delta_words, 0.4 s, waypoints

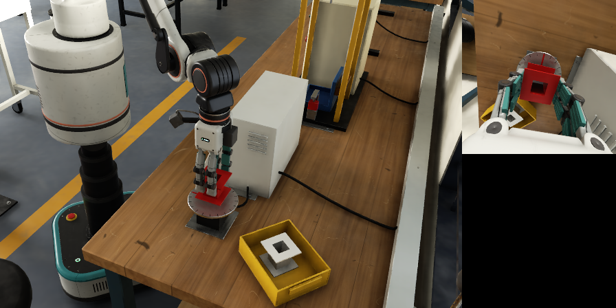R -16 631 762, 0 100 0, 39 0 92, 63. Camera 1619, 2 60 80, 100 -4 0

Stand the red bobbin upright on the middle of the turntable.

R down 5 tipaway 0 close 3
